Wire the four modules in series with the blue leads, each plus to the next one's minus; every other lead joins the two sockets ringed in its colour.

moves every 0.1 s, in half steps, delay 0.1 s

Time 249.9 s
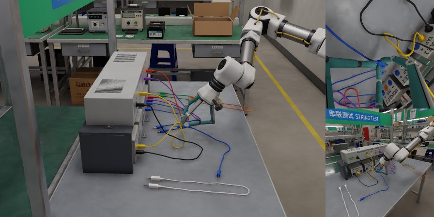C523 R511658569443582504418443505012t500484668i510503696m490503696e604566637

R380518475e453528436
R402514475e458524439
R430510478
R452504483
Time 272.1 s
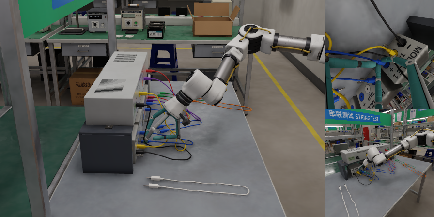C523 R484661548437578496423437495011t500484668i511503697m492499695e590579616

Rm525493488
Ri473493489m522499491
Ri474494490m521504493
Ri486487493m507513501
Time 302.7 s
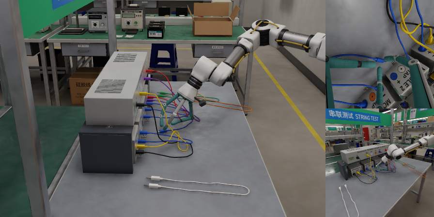C523 R503667584446582481423443473025t500484668i517510699m482510699e612581651

R502516498
hold
hold
hold
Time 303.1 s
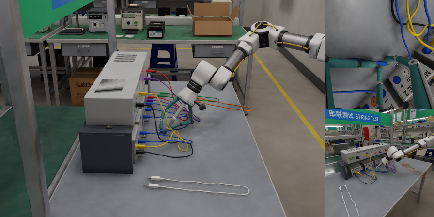C523 R503669584446582481423443473025t500484668i517510699m482510699e612582651

hold
Ri488493496m512494496
hold
Ri488493496m512493496
Ri489493495m512494495
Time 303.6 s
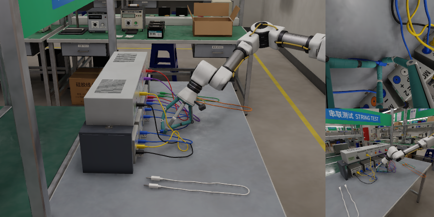C523 R502669584446582481423443473014t500484668i511505697m489505697e612582651

Ri488494495
Ri489496496m511497496
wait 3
R502488498500504500500
R504478498500510500500
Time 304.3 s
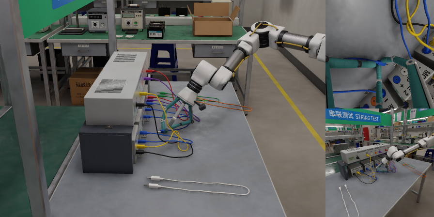C523 R503669584446582481423443473012t500484668i510503696m490503696e612582651

R502466496500520500500
R496458496502530500500m511499497
R487458492502540500500i489498497
R477464493502546500500
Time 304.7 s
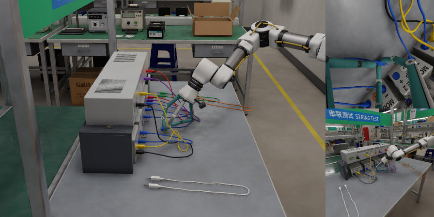C523 R502664584444582489420443484012t500484668i510503696m490503696e611581650

R471474493500544500500
R468484494500538500500
R466492496500526502500e470498462
R468498496502516502500e477498469
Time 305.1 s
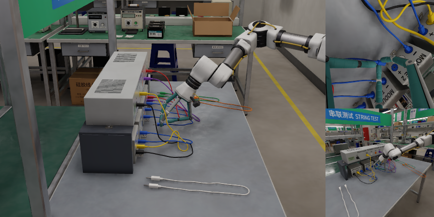C523 R497661584443582501418443501012t500484668i510503697m490503696e605581644

R478498498e482502478
Re491504489
hold
R500496500
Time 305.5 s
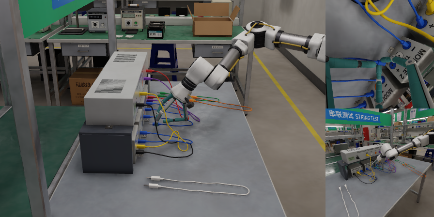C523 R494661584443582503418443503012t500484668i510503697m490503696e603580641

hold
hold
R522496498
R545492497
R581488495
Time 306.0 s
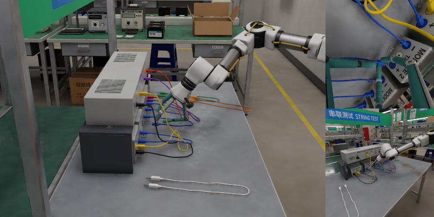C523 R496661585443582503418442503012t500484668i510503697m490503696e604580642

R606484490500500498500e543492549
R615478475e540484543
R604470455
R551466437500502498500
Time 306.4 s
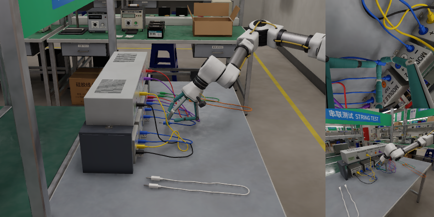C523 R512658582443582503418443503012t500484668i510503697m490503696e610578649

R492466431
R434476444
R397486470500500496500e447494432
R383496501e456502441
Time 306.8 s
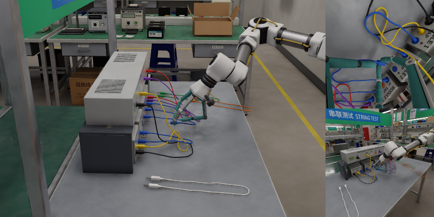C523 R509655574444582504418443504012t500484668i510503697m490503696e604577641

R388504528e467508454
R420514550498502500500e486516482
R457524560e503522508
R484532557e510524519
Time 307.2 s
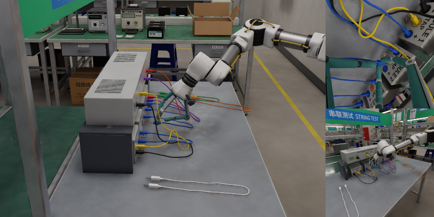C523 R492657579445584503417445505012t500484668i510503697m490503696e600578636

R497530542
R502522522
hold
R502504502502500502500
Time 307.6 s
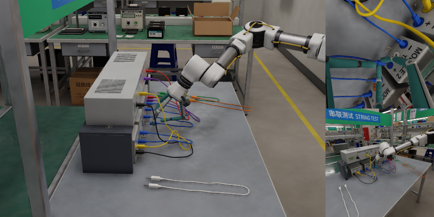C523 R492661584445583503417445505012t500484668i510503697m490503696e602580639

hold
hold
R502496498500500500500
hold
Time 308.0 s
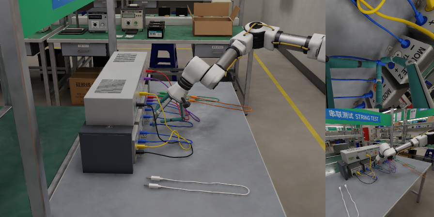C523 R492661585444583504417444505012t500484668i510503697m490503696e602580639

R502496498
R500496498
R492496499
R482496500500498502500
R478496500
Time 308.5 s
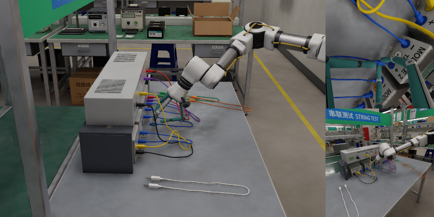C523 R490661585444583503417444505012t500484668i510503697m490503696e601581638

R478498500
R482498498
R484498498
R488496497
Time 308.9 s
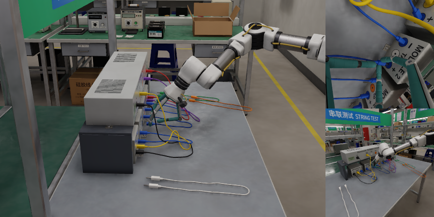C523 R487661585444583503417444504012t500484668i510503697m490503696e600581637

R494496499
hold
hold
R500498498
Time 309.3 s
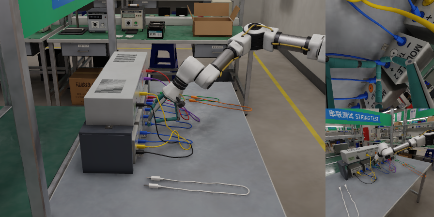C523 R486661585444583503417444504011t500484668i510501697m490501696e600581636

hold
Ri482495493m517494494
Ri474490488m526490488
Ri474491488m526491488
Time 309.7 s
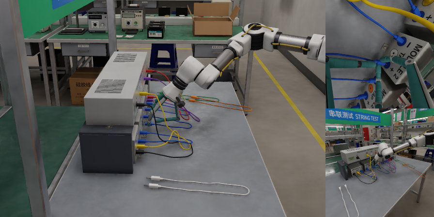C523 R486661585444583503417444504011t500484668i510499696m491498696e600581636

Ri474494489m525495489
Ri474497490m525498490
hold
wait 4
R496496500
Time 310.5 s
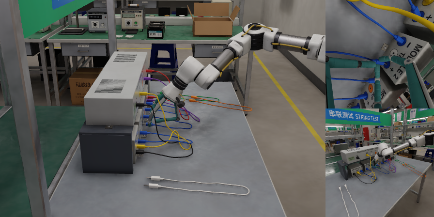C523 R486661585444583503417444504011t500484668i510497696m491497695e600581636

R490494501
R482492502
R474492501
R466490500
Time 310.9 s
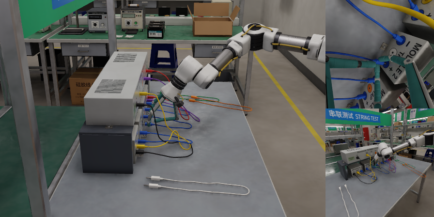C523 R484661585444583503417444504012t500484668i510494695m491495694e599582635

R462490500e481500470
hold
R480492500
hold
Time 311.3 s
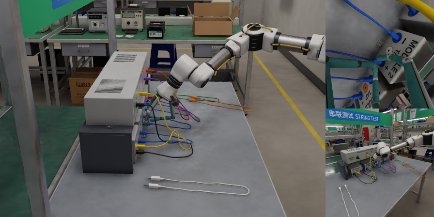C523 R481660585444583503417444504017t500484668i509489693m491489693e597581632

hold
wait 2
R504500500
R514502500
R516502500
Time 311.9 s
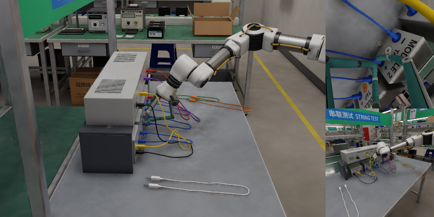C523 R481660585444583503417444504016t500484668i509490694m491491693e598581632

R512502499
hold
hold
hold
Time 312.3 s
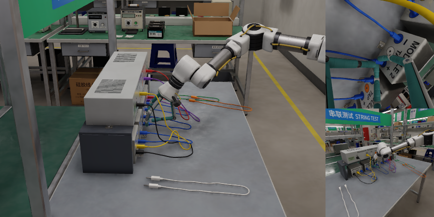C523 R482661585444583503417444504013t500484668i510494695m491495695e598581634

Ri508505500m491505500
Ri512507498m488507498
Ri511506497m489506497
Ri512509500m489508501
